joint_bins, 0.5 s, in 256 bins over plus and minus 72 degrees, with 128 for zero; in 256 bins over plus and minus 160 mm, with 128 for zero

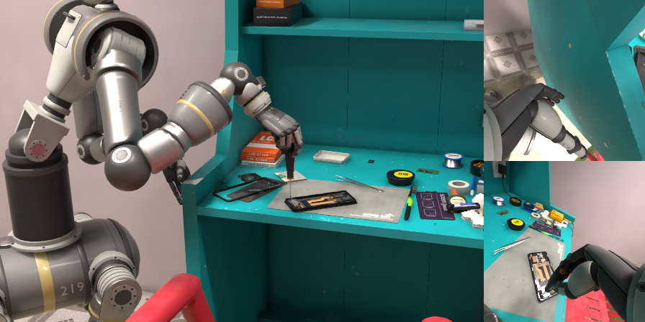R joints 6 51 46 135 38 -94 68, 511 -479 878, 20 11 -97, 53 -85 2, 14, tips 14 25 105, 21 53 106, 6 50 105, -9 37 47, -18 35 43. L joints 33 -1 -69 120 0 -86 133, 356 -233 727, -15 -90 -41, -48 -30 83, 81, tips 13 10 103, 18 -89 104, 3 -89 105, -11 -90 102, -24 -88 86. Torso joints 112. Camera -229 -1834 1407, 39 86 -34, 90 -43 -3

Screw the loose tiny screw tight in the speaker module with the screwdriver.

122 134 142 95 200 153 18 0 128 128 128 128 128 128 128 128 128 128 128 128 128 128 128 128 128 128 128 128 128 128 255 128 128 128 128 128 128 128 128 128 128 128 128 128 128 128 128
